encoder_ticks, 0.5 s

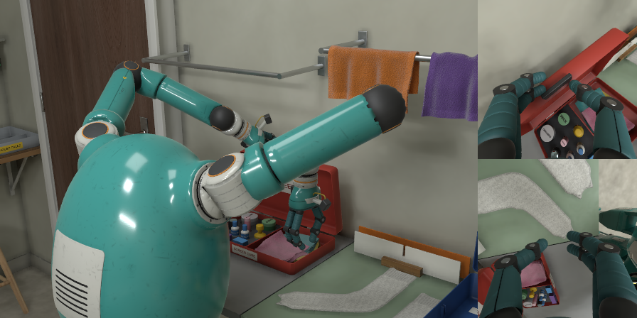R joints 125 73 -118 136 99 -59 -93, 316 -197 183, 0 0 -100, -99 16 0, 29, tips 0 -24 145, 12 23 147, -12 23 146. L joints 116 64 -109 113 -138 34 -26, 593 100 282, 74 -35 -58, -58 -76 -28, 36, tips 0 27 145, 12 -25 147, -12 -26 146. Torso joints 478. Base. Camera -799 -1033 846, 69 65 -31, 68 -73 -4
3472,2877,708,3601,3178,1376,992,29,0,-24,145,12,23,147,-12,23,146,3373,2779,805,3333,482,2435,1747,36,0,27,145,12,-25,147,-12,-26,146,478,0,0,2048

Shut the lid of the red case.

3472,2877,707,3601,3178,1376,992,30,0,-23,145,12,23,147,-12,22,146,3357,2790,825,3411,411,2527,1790,35,0,27,145,12,-25,147,-12,-26,146,478,0,0,2048
